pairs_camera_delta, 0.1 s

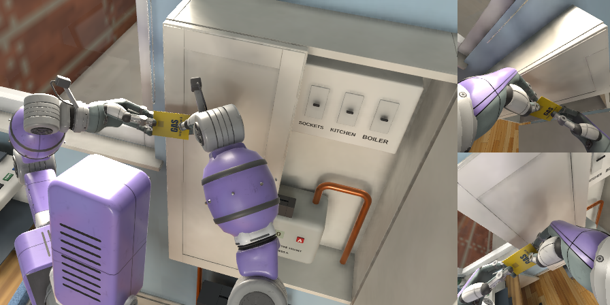R -98 -54 940, -75 10 65, 64 -17 75, 0, tips 17 49 121, 21 60 124, 3 60 126, -15 126 113. L -168 -68 966, 95 30 -9, -20 36 -91, 0, tips 15 -43 124, 20 -54 125, 4 -52 125, -12 -45 120. Camera 1031, 7 -75 -66

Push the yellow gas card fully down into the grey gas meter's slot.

R: position x=+0 y=+0 z=+0 rotation rx=+0.0 ry=+0.1 rz=+0.1 thumb thumb_x=+4 thumb_y=+22 thumb_z=-11 index index_x=-1 index_y=-14 index_z=-6 middle middle_x=+1 middle_y=-11 middle_z=-5 ring ring_x=+0 ring_y=+1 ring_z=+0 | L: position x=+0 y=+0 z=+0 rotation rx=+0.0 ry=+0.0 rz=+0.1 thumb thumb_x=+1 thumb_y=-25 thumb_z=-12 index index_x=-1 index_y=+14 index_z=-6 middle middle_x=+1 middle_y=+11 middle_z=-6 ring ring_x=+0 ring_y=+1 ring_z=+0
